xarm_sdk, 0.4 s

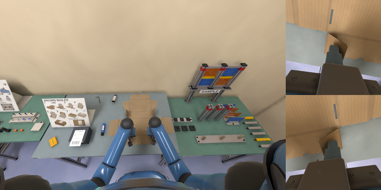R 396 -101 51, 0 -5 -100, 0 -100 5, 0. L 396 84 52, 0 4 -100, 0 -100 -4, 0. Base. Camera 109 -4 869, 65 -3 -76, -5 -100 0
right.set_servo_cartesian([395.8, -101.3, 50.8, 177.3, 0.0, 0.0])
right.set_gripper_position(0)
left.set_servo_cartesian([395.8, 83.6, 51.8, -177.8, -0.2, 0.0])
left.set_gripper_position(0)
base.move(0.0, 0.0, 0.0)

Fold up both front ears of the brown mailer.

right.set_servo_cartesian([395.3, -86.6, 31.4, 179.9, -0.2, -0.2])
left.set_servo_cartesian([395.4, 68.8, 31.7, -180.2, 0.0, 0.0])
left.set_gripper_position(1)
base.move(-0.1, 0.1, 0.0)
